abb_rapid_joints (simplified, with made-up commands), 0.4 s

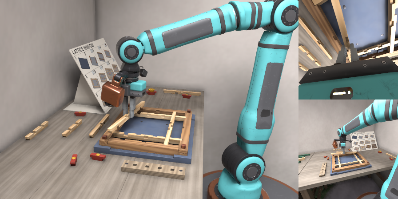R joints -16 -10 118 1 72 -58, 524 136 883, 0 1 -100, -96 27 1, 13. Camera 398 1089 1264, 5 -95 -32, -100 -7 4
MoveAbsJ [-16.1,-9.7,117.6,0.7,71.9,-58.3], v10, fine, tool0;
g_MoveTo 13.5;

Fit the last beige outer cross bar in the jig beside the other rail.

MoveAbsJ [-12.9,-11.1,121.5,0.2,69.4,-70.6], v150, fine, tool0;
g_MoveTo 0.5;
